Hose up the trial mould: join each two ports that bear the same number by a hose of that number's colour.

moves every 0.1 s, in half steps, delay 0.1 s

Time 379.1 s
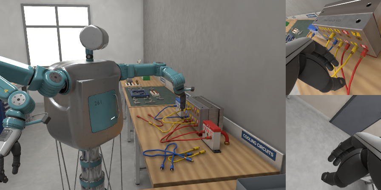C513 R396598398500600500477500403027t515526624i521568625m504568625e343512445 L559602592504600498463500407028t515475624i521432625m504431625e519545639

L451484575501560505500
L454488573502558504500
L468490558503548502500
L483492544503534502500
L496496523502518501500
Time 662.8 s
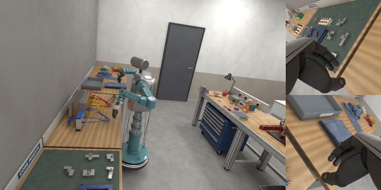C521 R439689845500600500459500591028t515525625i521569625m504568625e514645857 L458689593500600500527500596029t515475624i521431625m504431625e534646592

B492432453
B493435455
B493439458
B494443461
B495448464
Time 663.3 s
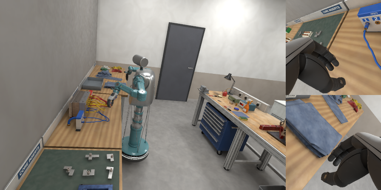C521 R463689891500600500474500597028t515525625i521569625m504568625e539645891 L440689639500600500543500590029t515475624i521431625m504431625e515646626

B495453468
B496460472
B497467477
B498474482
B498481487
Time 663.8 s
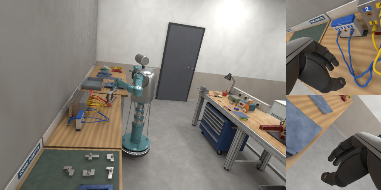C521 R481689917500600500484500599028t515525625i521569625m504568625e557645909 L433689669500600500552500586029t515475624i521431625m504431625e506646647

B499489492
hold
hold
L481502521500506500500
L463502552500512500500
